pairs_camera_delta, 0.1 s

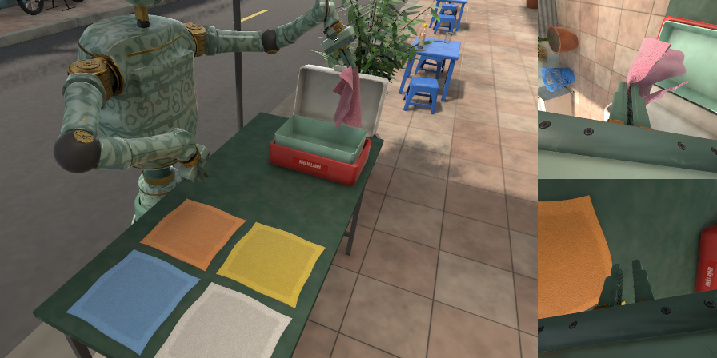R -213 -6 1205, 19 46 87, 38 -85 37, 15. L 295 -406 1299, 50 82 29, -75 24 62, 3. Base. Camera 854, 2 -81 -59

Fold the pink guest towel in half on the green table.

R: position x=+0 y=+0 z=+0 | L: position x=+0 y=+0 z=+0 rotation rx=+0.0 ry=-0.1 rz=+0.0 grip=-1 | base forward=+0 left=+0 turn_left=+0.0
